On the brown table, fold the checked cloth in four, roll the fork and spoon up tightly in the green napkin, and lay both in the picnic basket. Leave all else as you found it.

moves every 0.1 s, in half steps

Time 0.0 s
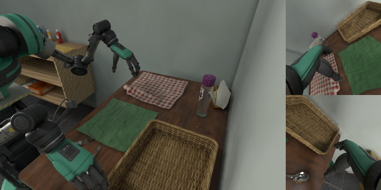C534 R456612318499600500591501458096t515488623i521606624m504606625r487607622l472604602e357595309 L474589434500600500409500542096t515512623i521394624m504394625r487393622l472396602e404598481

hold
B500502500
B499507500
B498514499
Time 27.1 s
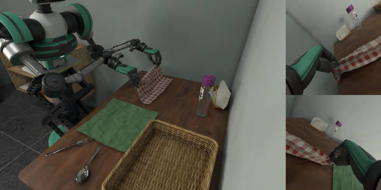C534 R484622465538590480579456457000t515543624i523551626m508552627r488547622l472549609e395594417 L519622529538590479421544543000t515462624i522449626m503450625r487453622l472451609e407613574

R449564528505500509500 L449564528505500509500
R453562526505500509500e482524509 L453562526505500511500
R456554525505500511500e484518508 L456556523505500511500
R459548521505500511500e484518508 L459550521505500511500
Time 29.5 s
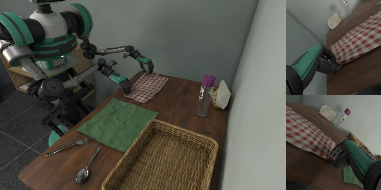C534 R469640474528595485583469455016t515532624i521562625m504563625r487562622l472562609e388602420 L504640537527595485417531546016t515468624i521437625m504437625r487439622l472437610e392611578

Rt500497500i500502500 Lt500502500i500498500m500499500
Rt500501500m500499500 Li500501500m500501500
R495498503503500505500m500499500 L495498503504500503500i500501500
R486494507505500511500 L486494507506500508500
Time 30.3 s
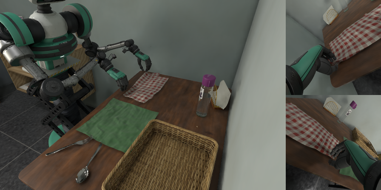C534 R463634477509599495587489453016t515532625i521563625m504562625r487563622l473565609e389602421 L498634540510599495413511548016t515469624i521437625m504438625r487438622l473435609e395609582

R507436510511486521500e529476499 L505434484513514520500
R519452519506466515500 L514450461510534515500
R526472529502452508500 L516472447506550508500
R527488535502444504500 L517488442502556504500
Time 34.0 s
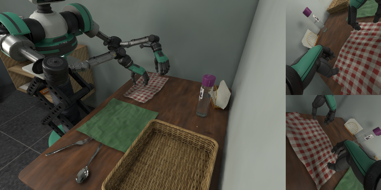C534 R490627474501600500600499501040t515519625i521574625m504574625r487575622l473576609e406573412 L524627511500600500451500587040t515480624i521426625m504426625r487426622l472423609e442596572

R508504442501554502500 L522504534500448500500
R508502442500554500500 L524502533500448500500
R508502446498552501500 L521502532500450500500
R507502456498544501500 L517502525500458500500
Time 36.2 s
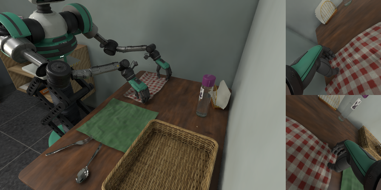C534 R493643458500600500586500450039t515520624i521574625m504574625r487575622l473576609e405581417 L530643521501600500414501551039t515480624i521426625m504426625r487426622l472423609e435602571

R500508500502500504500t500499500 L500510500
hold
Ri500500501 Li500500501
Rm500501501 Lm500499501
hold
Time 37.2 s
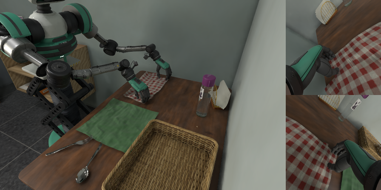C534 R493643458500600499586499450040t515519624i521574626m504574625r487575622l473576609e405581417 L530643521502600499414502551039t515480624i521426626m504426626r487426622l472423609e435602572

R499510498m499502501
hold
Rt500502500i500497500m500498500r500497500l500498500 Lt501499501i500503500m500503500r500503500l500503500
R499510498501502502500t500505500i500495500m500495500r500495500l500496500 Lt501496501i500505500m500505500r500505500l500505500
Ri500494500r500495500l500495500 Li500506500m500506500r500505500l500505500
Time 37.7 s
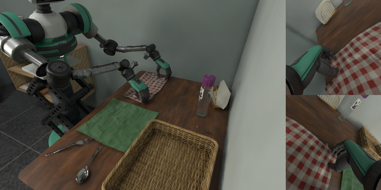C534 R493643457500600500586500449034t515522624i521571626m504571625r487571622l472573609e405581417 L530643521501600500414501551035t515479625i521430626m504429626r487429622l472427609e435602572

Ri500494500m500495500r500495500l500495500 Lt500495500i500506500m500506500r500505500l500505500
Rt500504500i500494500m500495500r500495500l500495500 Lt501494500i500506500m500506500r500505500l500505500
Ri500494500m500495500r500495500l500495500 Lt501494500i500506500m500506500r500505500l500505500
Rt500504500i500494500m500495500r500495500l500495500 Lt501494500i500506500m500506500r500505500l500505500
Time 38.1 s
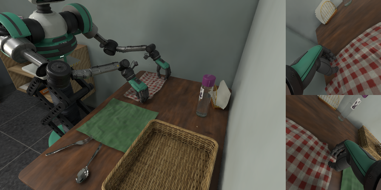C534 R493643458500600500586500449024t515525624i521563625m504564625r487565622l472567609e405581417 L530643521501600500414501551023t514475625i521437626m504437626r487436622l472433609e435602572

Rt500504500i500495500m500496500r500495500l500495500 Lt501493500i500506500m500506500r500505500l500505500
Rt500504500i500495500m500496500r500495500l500495500 Lt501493500i500506500m500506500r500506500l500505500
Rt500505500i500495500m500496500r500495500l500495500 Lt500493500i500506500m500506500r500506500l500505500
Rt501505500i500495500m500496500r500495500l500494500 Lt500493500i500506500m500506500r500506500l500505500
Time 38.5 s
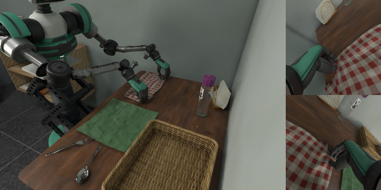C534 R493643458500600500586500449013t514530624i521556625m504559625r487558622l472560609e405581417 L530643521501600500414501551008t515467625i521444626m504445626r487443622l472440609e435602572

Rt501505500i500495500m500496500r500495500l500494500 Lt500493500i500506500m500506500r500506500l500505500
Rt500505500i500495500m500496500r500494500l500494500 Lt501493499i500507499m500506499r500506500l501505500
Rt500505500i500495499m500496500r500494500l500494500 Lt501497499i500507498m500506499r500506500l501505500
Rt500506500i500494499m500495500r500494500l501494500 Lt502482494i499510496m500505497r500506500l500507500
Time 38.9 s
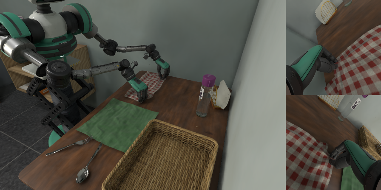C534 R493643458500600500586500449004t515533625i521551626m504554625r487551622l472552610e405581417 L530643521501600500414501551000t514465625i521450626m504451625r487450622l473446609e435602572

Rt500507500m500495500r500495500 Lt504469487i498516493m501507496
Rt500502499m500495500 Lt506459479i497521489m501509494
Rm500495500
Rt502519494i499491497m501496498
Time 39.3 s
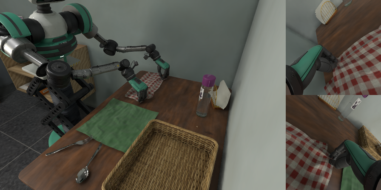C534 R493643457500600500586500449002t515532625i521549625m504549626r487547622l473549609e405581417 L530643521501600499414501551000t513461624i522450626m502450625r487454622l472451609e435602572

Rt504533487i498485493m501494496
Rt506542479i497479489m501492494
Lt507464480
Ri496479489
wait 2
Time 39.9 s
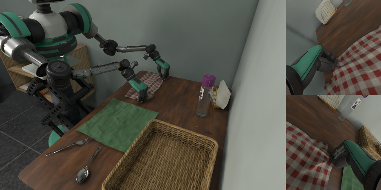C534 R493643458500600500586500449000t515537624i522550626m504551625r487547622l473549609e405581417 L530643521502600499414502551000t513460624i522450626m502450625r487454622l472451609e435603572

R497498499i497478489 L499498503
R497480499 L499480503
R496450502498500496500 L497450504499500498500m503510495
R491424505496498493500 L491424505496500493500
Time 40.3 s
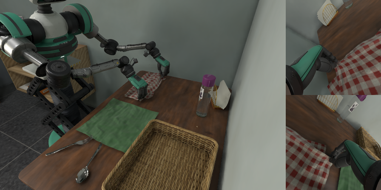C534 R493636458501600499586499449000t515537624i521551626m504552625r487547622l473549609e405580416 L530636521502600499414502551000t513460624i522450626m502450625r487454622l472451609e435602573

R486408507493498490500e503468476 L485408506493500490500
R488404508491498487500e507464478 L487402505492498488500
R496402506492498484500e507462483 L493400504493498486500
R503402501492498484500e507464487 L498400501493498486500
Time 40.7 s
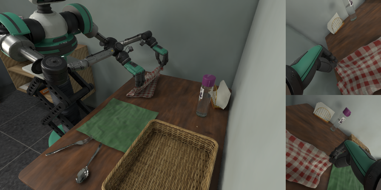C534 R491616459512599494586487451000t515537624i521551626m504552625r487547622l473549609e406573411 L528616522512599494414513549000t513460624i522450626m502450625r487454622l472451609e434600578

R513400498489498483500e509460491 L506398499490498485500
R520402494488498481500e512460494 L513402498489498483500
R525404492490496480500e512460496 L518404495490496480500
R529404490490496480500e510460497 L521408494490496480500
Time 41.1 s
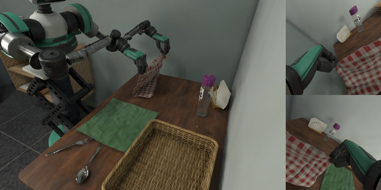C534 R496596457525596487584472454000t515538624i521551626m504552625r487547622l473549609e408565409 L532595521524596487416528546000t513460624i522450626m502450625r487454622l472451609e437597578

R530406489490498480500e509458500 L523408493490498480500
R529412487491498482500 L524412490489498483500
R531416486492498484500 L528414488490498485500
R531422486493500486500 L528420485493500486500
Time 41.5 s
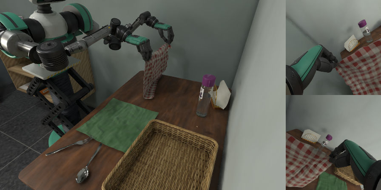C534 R503577454537591481581459458000t515538624i521551626m504552625r487547622l473549609e410557409 L538577519536591481419540543000t513460624i522450626m502450625r487454622l472451609e443593576

R525434487494500488500 L525434487494500488500i496521490
R518448491495500491500 L518448491495500489500
R510472493 L509472495
R504490498 Lt507463480i496522489
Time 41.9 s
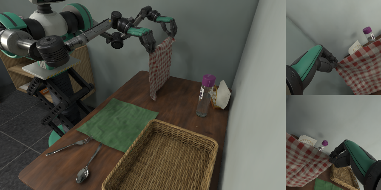C534 R507568453541589478578454459000t515538624i521551626m504552625r487547622l473549609e411553411 L541568517541589478422546542000t513460624i522450626m502450625r487454622l472451609e448589573

L500500500
R500500500499500498500
Re499492498 Lm503511495
hold
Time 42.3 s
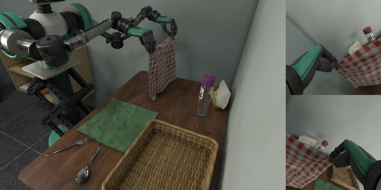C534 R507568453542588478578453459000t515538624i521551626m504552625r487547622l473549609e411552410 L541568517541589478422546542000t513460624i522450626m502450625r487454622l472451609e448589573

hold
hold
hold
hold
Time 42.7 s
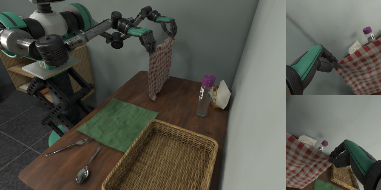C534 R507568453542588478578453459000t515538624i521551626m504552625r487547622l473549609e411552410 L541568517541589478422546542000t513460624i522450626m502450625r487454622l472451609e448589573

hold
hold
hold
hold
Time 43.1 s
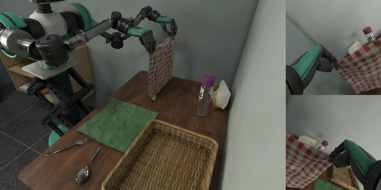C534 R507568453542588478578453459000t515538624i521551626m504552625r487547622l473549609e411552410 L541568517541589478422546542000t513460624i522450626m502450625r487454622l472451609e448589573

hold
hold
hold
R489506505501500502500 L489506505
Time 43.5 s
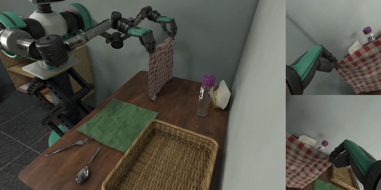C534 R507568453541588478578453459000t515538624i521551626m504552625r487547622l473549609e411552410 L541568517541589478422546542000t513460624i522450626m502450625r487454622l472451609e448589573

R477514512 L476516510
R464526518501500502500 L464526516501500502500
R457532522502500504500 L456532523502500504500
R450540526503500505500 L450540526503500505500
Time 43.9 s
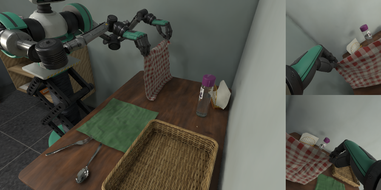C534 R499574457540589479579455458000t515538624i521551626m504552625r487547622l473549609e410555409 L533574521540589479421545542000t513460624i522450626m502450625r487454622l472451609e442593577

R448544526504500507500 L448546526504500507500
R447548527505500509500e495520496 L446550526505500509500
R448550526504500512500 L446550526505500509500
R448552526504500512500 L448552526507500510500
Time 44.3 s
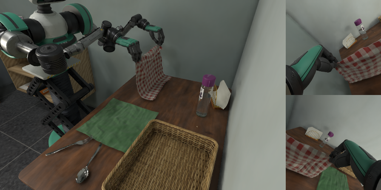C534 R488585462534592482582462457000t515538624i521551626m504552625r487547622l473549609e409559408 L522584526535592481419539543000t513460624i522450626m502450625r487454622l472451609e430599582

R448554526506500512500 L451552527508500512500
R450554526506500512500 L452554525506500512500
R452552525506500512500 L454554524506500512500
R455552526506500512500e496524505 L454554524506500512500
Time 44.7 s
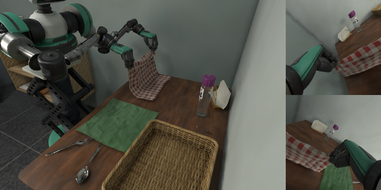C534 R477596468526596486585470456000t515538624i521551626m504552625r487547622l473549609e407566409 L512596532527595486416530544000t513460624i522450626m502450625r487454622l472451609e419603585

R455554526506500512500e496524505 L455554526507500514500
R454554524506500512500e494528505 L454554524507500514500
R456554523506500512500e492530506 L456552523506502512500
R461544520505500511500 L461546520505500511500
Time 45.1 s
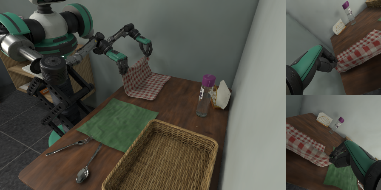C534 R468607473518598491587480454000t515538624i521551626m504552625r487547622l473549609e406572410 L502607537518598490414521546000t513460624i522450626m502450625r487454622l472451609e408605586

R470534516505500509500 L470536516505500509500
R482520509 L484518508
L495506503
hold
hold
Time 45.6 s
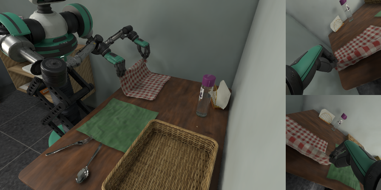C534 R465611475515599492587483454000t515538624i521551626m504552625r487547622l473549609e405575410 L499611539516598492413518546000t513460624i522450626m502450626r487454622l472451609e403605587

hold
hold
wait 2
R510512497503500505500 L506510499502500504500
R524526494505498511500 L515522499505498509500
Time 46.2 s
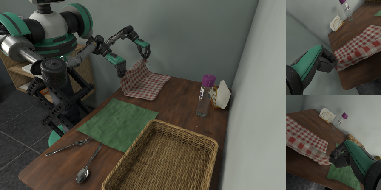C534 R466612475513599493588486454000t515538624i521551626m504552625r487547622l473549609e405575410 L499612539514599493413516546000t513460624i522450626m502450626r487454622l472451609e404605587

R542538490507496514500 L532534497508496516500
R554542486509496518500 L546542494510496520500
R564538481509496518500 L559540488510496520500e577486488
R571532477509496518500 L563532483510496520500
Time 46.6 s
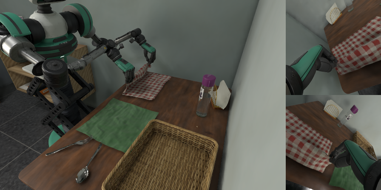C534 R477621471500600499590499456000t515538624i521551626m504552625r487547622l473549609e405577412 L509621537500600500410500544000t513459624i522450626m501450626r487454622l472451609e416603586

R572528474509496518500e515488521 L564526481509496518500
R570528475509496518500 L564528481508496516500
R567530477508498516500 L560532481508498516500
R562536477508498516500 L557536480508498516500
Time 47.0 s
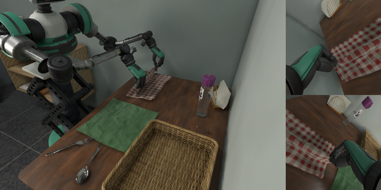C534 R491627467487599505590514458000t515538624i521551626m504552625r487547622l473549609e409575418 L521627533487599506410485542000t513459624i522450626m501450626r487454622l472451609e433598580

R556540478507498514500t505538480e523482540 L553538480507498514500
R551542481507498514500e527470544 L546540481507500514500
R545538482507500514500e526470554 L540540482505500513500
R539536484506500512500e520482566 L537538484505500513500
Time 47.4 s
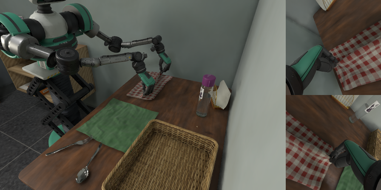C534 R500636463475596511588527460000t515538624i521551626m504552625r487547622l473549609e414570428 L531636530476596511412473540000t513459624i522450626m501450626r487454622l472451609e445596569

R531528486505500509500 L529530487505500509500
R520524490504500507500 L518522491504500507500
R509512495 L509512495
hold
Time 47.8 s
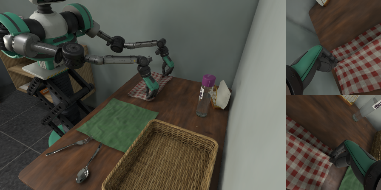C534 R504640461471595513586532461000t515538624i521551626m504552625r487547622l473549609e416569440 L534640528471595513414468539000t513459624i522450626m501450626r487454622l472451609e450593563

hold
R499500498
R499500498498500496500 L500500500500500496500
R497502499493502486500 L498502501494500485500
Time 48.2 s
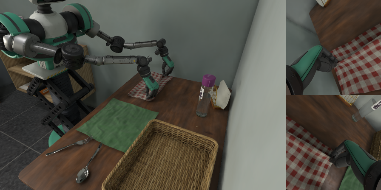C534 R504640461473596512587529460000t515538624i521551626m504552625r487547622l473549609e416569439 L534640528474596512413471540000t513459624i522450626m501450626r487454622l472451609e450594563

R496502502486504473500 L496502502488502472500
R493504504484504468500 L496502502485504467500
R491506505485504467500 L496504502485504467500
R493512504489504474500 L498512501487502475500
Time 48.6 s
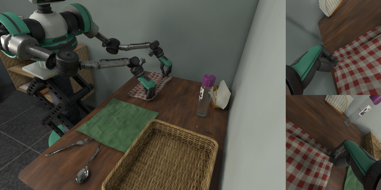C534 R503641461495600502590505456000t515538624i521551626m504552625r487547622l473549609e413573427 L534641528496600503410495543000t513459624i522450626m501450626r487454622l472451609e440599570

R493518504494502483500 L498518501492502484500
R496514502 L500514500495502491500
hold
hold
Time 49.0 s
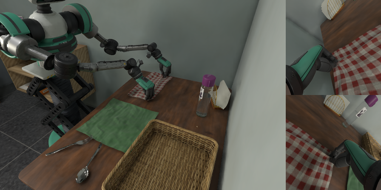C534 R503642462501600500590499456000t515538624i521551626m504552626r487547622l473549609e412574426 L535642528502600500410502544000t513459624i522450626m501450626r487454622l472451609e436601572

hold
R502500499500500500500
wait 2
R500502500
hold
R500500500
hold
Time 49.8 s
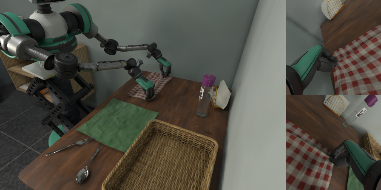C534 R503642462501600500590499456000t515538624i521551626m504552626r487547622l473549609e412574425 L535642528502600500410502544000t513459624i522450626m501450626r487454622l472451609e436602572

R502500499
hold
Lt507464481r500499500
R500504500t504527487i498486493m500495496r500506501l498505501 Lt506475488i497513494m503505496r500493501l499495501
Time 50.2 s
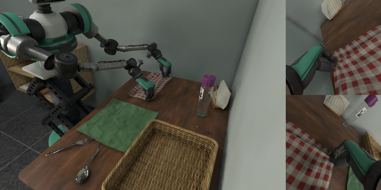C534 R503642462501600500590499456000t515538624i521551626m504552626r487547622l473550610e412574425 L535642528502600500410502544000t512459624i522449626m501450626r487453622l472451609e436602572

R499508498t501503497i500506500m500510499r499516501l497516501 L502504499t503500498i499494500m502490500r499484501l498482502
R499508498499500503500t501483500i500521500m500517500r500524500l499522500 L504504498t503521501i500479500m502483499r500476500l500476500
Rt501477501i501520500m500520500r500524500l501519499 L506504499t504525501i502478499m501481499r500483499l502480499
Rt500475501i501522499r501513499 L505502497t502526501i501479498m501485500r501492499
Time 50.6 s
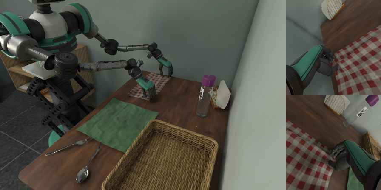C534 R503643461500600500590500456030t516525624i521568625m504571625r487574623l471573610e412574426 L536642528502600500410502544031t515476624i521428625m504430625r487430622l472426610e437601572

Rt500482500i501517499m500509500r501505499l501507499 L504504498t502519500i500492499m500491500r501493499l501495499
Rt500487500i500512499m500503501 L504504498t502513500i500499500m500497500
R501504502t500491500i500502500 L504504498m500499500r500496500
Rt500498501i500500501r500499500l501500500 L504504498t501503500l500499500
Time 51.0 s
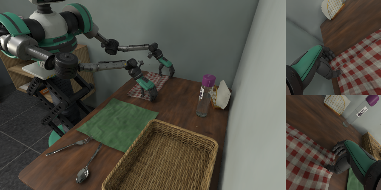C534 R503643461500600500590500455051t515511623i521581625m504575625r488576622l472578609e412574426 L536642527501600500410501544050t516490623i521425625m504425625r488424622l472423609e438601571

R500504500t500513500i500494501m500499500r500497500l500497500 L504504498t500500501
R500504500t501525497i499489500m500496499 L505504497t500497500
Rt502534492i499484498m500493498 L505504497t500495500
R503504501t502523494m500493499r500497500l500497500 L505504497t500493500
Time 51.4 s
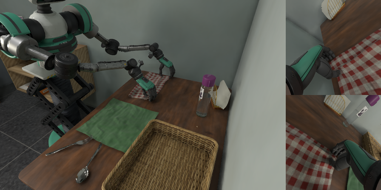C534 R503643461500600500590500455013t517540619i520568624m504569624r488573622l472575609e412574426 L537642527501600500410501544049t516489624i521425625m504425625r487424622l472422609e438601570

R503502501t500506499i500495499m500495500r500494500l501494500 L504504498t500493501
Rt499494503r500493500l501493500 L502504499t500493501
Rt499492504i500501501m500498501r500494500l500494500
Rt499493503i500502501r500496500 Lt500495500
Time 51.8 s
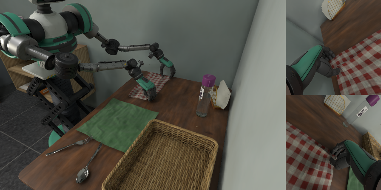C534 R503643461500600500590500456013t516538622i520566624m504565624r488565622l472567609e412574426 L538642527501600500410501544043t515483625i521425625m504425625r487424622l472422609e439601570

Rt499494502l500498500 Lt500496500
Rt499495502r500498500l500498500
R500490500t500495502i500501501 L500494500
R500472500 L500474500
R502448504500496500500t500494501i500499501m500502501r500502500l500502500 L498448496500504500500
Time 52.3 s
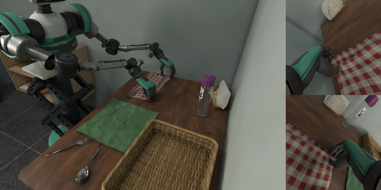C534 R504641461500600500590500456020t515532624i520568625m504565625r488563622l472565609e412574425 L538640527501600500410501544040t515480625i521425625m504425625r487424622l472422609e439600570

R497430508500492500500t500490501i501504500m500508501r500510500l500510500 L495426491500510500500t500501500
R494440519500480500500t500488500i501507499m500510500r500510500l500512500 L490438485500522500500t500502499
R497470517500482500500i500507500m500508500r500510500l500510500 L494470488500518500500t500502499
R499494507 Lt500501500
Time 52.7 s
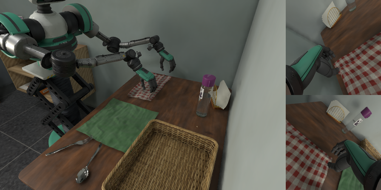C534 R503630464500600499594500465039t515520624i521574625m504574625r488573622l472576609e412570422 L536629524501600500416501554041t515481624i521425625m504425625r487424622l472422609e442597572

hold
hold
hold
R464500514500504500500t500505500i500494500m500495500r500495500l500495500 L463500519500496500500t500495500i500504500m500505500r500505500l500505500
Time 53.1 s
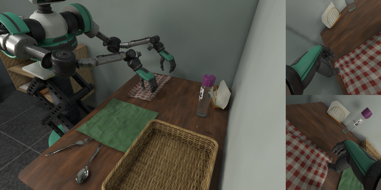C534 R503630464500600500594500465042t515519624i521575626m504575625r488576622l472578609e412570421 L537629524501600500416501554042t515481624i521425625m504425625r487424622l472422609e442597572

R431500527500508500500 L425502538500492500500
R412500534500510500500i500494500m500495500r500495500l500495500 L404502549500490500500t500495500i500504500m500505500r500505500l500505500
R412500534500510500500t499500500i500498500m500499500r500497500l500497500e485510476 L403500548501490502500t500497500i500504500m500503500r500503500l500503500
R412502534500510500500t500506499i500495499m500498499r500498500e488510481 L405502547502490504500t500497499i500501500m500501500
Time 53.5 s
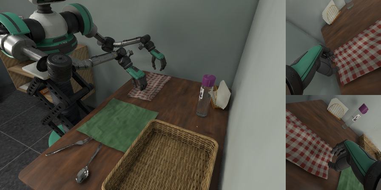C534 R487630471500600500591500460031t515523624i521569626m504570625r488570622l472572609e409573416 L520630533501600500412501548031t515476624i521430625m504431625r487430622l472428609e426600584

R419502530500508500500t500501500i500499500m500498500e489510488 L415502544501490502500t501489497i500505499m500503499
R447502520501506502500t500502500i500498500m500499500 L445502528501494502500t500499500i500499500m500500501
Rt501508499i500496499m500497500 L477500512t500495499i500503500m500502500
Rt500500501i500501500m501500500 Lt499505502i500499501m500499501
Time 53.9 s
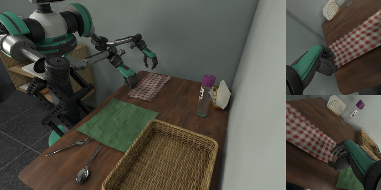C534 R476630475501600500590499455024t515528624i521565625m504568625r488569622l472571609e407574414 L507630539501600500410501544024t516471623i521432625m504432625r487431622l472429609e414600590

Ri500503500m500501500
Rm500501500 Lm500499500
R498498501t500498500
hold
